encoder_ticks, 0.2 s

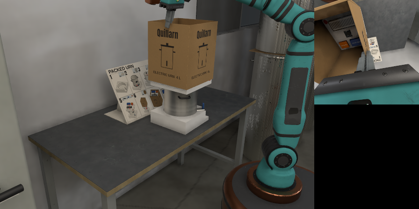R joints -29 -5 77 -7 97 31, 551 242 505, 21 -1 -98, 7 100 0, 2. Base. Camera -159 1285 646, 55 -74 -38, -80 -59 0
1718,1994,2924,1973,3156,2405,2,0,0,2048

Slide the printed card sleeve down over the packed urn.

1717,1975,3003,1971,3098,2412,0,0,0,2048
